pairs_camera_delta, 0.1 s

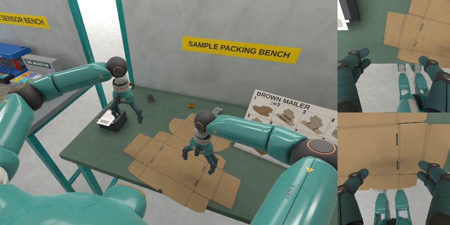R 122 207 751, 1 76 65, 86 32 -40, 96, tips 0 -59 145, 12 54 146, -12 54 146. L -176 20 793, 1 76 65, 92 24 -30, 96, tips 0 59 146, 12 -55 147, -12 -55 147. Base. Camera 752, -1 -76 -65

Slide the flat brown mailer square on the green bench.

R: position x=+0 y=+6 z=+5 grip=-12 thumb thumb_x=+0 thumb_y=+6 thumb_z=+0 index index_x=+0 index_y=-6 index_z=+0 middle middle_x=+0 middle_y=-6 middle_z=+0 | L: position x=+20 y=+26 z=+12 rotation rx=+0.0 ry=+1.1 rz=+1.0 grip=-10 thumb thumb_x=+0 thumb_y=-6 thumb_z=+0 index index_x=+0 index_y=+4 index_z=+0 middle middle_x=+0 middle_y=+4 middle_z=+0
